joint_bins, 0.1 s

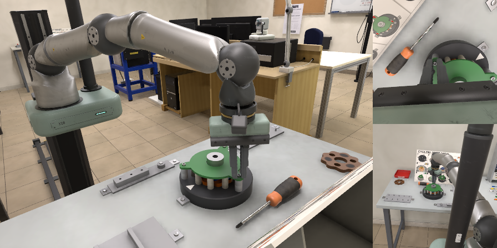R joints -18 72 -3 32 3 73 56, 749 216 78, 4 1 -100, -64 -77 -4, 7. Torso joints 571. Base. Camera 1055 -118 389, -76 51 -40, 58 81 -6

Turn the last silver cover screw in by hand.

126 128 122 129 133 127 167 0 128 128 128 128
